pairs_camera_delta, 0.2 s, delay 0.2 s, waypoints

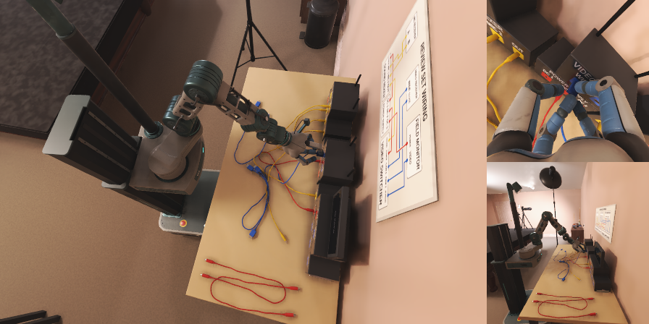R 293 -38 1025, 80 30 52, -19 95 -26, 26, tips 0 -23 157, 31 0 157, 0 23 157, 7 0 143. Base. Camera 1064, -10 -37 -92

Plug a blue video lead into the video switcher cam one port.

position x=-2 y=-1 z=-2 rotation rx=-0.2 ry=+0.1 rz=+0.1 grip=-1 thumb thumb_x=+0 thumb_y=+0 thumb_z=+0 index index_x=+0 index_y=+0 index_z=+0 middle middle_x=+0 middle_y=-1 middle_z=+0 ring ring_x=-1 ring_y=+0 ring_z=+1 | base forward=+0 left=+0 turn_left=+0.0
